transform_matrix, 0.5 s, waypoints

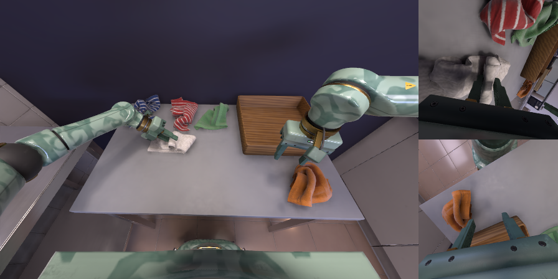R 363 -237 980, -1 0 -100, 27 96 0, 60. L 544 165 837, -1 -70 -71, 0 -71 70, 24. Base. Head 0 52. Camera 153 0 1337, 62 0 -79, 0 -100 0
right matrix: -0.964 0.267 -0.011 0.363 0.267 0.964 0.001 -0.237 0.010 -0.002 -1.000 0.980; gripper: 0.060
left matrix: 1.000 0.001 -0.010 0.544 -0.007 -0.713 -0.701 0.165 -0.008 0.701 -0.713 0.837; gripper: 0.024
base: 0.000 0.000 0.000
head: 0.000 0.908

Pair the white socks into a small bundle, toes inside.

right matrix: -0.964 0.267 -0.011 0.364 0.267 0.964 0.001 -0.237 0.011 -0.002 -1.000 0.980
left matrix: 1.000 0.001 -0.009 0.544 -0.004 -0.852 -0.523 0.188 -0.008 0.523 -0.852 0.866
head: 0.002 0.907
